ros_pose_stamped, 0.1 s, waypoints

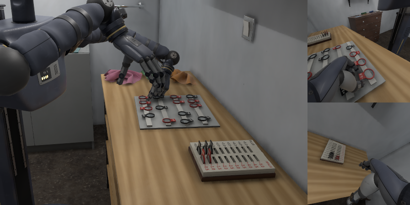R 494 -120 314, 0 0 -100, 100 0 0, 96, tips 15 -12 123, 21 106 124, 4 106 125, -13 107 122, -28 104 102. L 331 480 23, -44 -16 -88, -29 96 -3, 10, tips 15 -29 124, 15 -65 126, 7 -43 74, -10 -40 66, -22 -39 60. Base. Camera 782 -933 627, -27 88 -39, 95 30 3
right_pose: {position: {x: 0.4940, y: -0.1196, z: 0.3142}, orientation: {x: 0.707, y: 0.707, z: 0.000, w: 0.000}}
right_gripper: {position: 0.0960}
right_thumb: {thumb_x: 0.0149, thumb_y: -0.0120, thumb_z: 0.1231}
right_index: {index_x: 0.0211, index_y: 0.1056, index_z: 0.1242}
right_middle: {middle_x: 0.0040, middle_y: 0.1063, middle_z: 0.1253}
right_ring: {ring_x: -0.0125, ring_y: 0.1067, ring_z: 0.1216}
right_little: {little_x: -0.0281, little_y: 0.1044, little_z: 0.1022}
left_pose: {position: {x: 0.3307, y: 0.4799, z: 0.0235}, orientation: {x: 0.138, y: -0.961, z: 0.048, w: 0.236}}
left_gripper: {position: 0.0101}
left_thumb: {thumb_x: 0.0154, thumb_y: -0.0288, thumb_z: 0.1244}
left_index: {index_x: 0.0151, index_y: -0.0647, index_z: 0.1256}
left_middle: {middle_x: 0.0067, middle_y: -0.0431, middle_z: 0.0740}
left_ring: {ring_x: -0.0101, ring_y: -0.0399, ring_z: 0.0658}
left_little: {little_x: -0.0215, little_y: -0.0392, little_z: 0.0597}
base: {forward: 0.0000, left: 0.0000, turn_left: 0.000}

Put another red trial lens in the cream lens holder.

right_pose: {position: {x: 0.4945, y: -0.1195, z: 0.3139}, orientation: {x: 0.707, y: 0.707, z: 0.000, w: 0.000}}
left_pose: {position: {x: 0.3310, y: 0.4802, z: 0.0241}, orientation: {x: 0.143, y: -0.960, z: 0.045, w: 0.238}}
left_gripper: {position: 0.0000}
left_thumb: {thumb_x: 0.0147, thumb_y: -0.0330, thumb_z: 0.1233}
left_index: {index_x: 0.0154, index_y: -0.0600, index_z: 0.1245}
left_middle: {middle_x: 0.0067, middle_y: -0.0431, middle_z: 0.0710}
left_ring: {ring_x: -0.0101, ring_y: -0.0399, ring_z: 0.0628}
left_little: {little_x: -0.0205, little_y: -0.0392, little_z: 0.0567}
base: {forward: 0.0000, left: 0.0000, turn_left: -0.001}
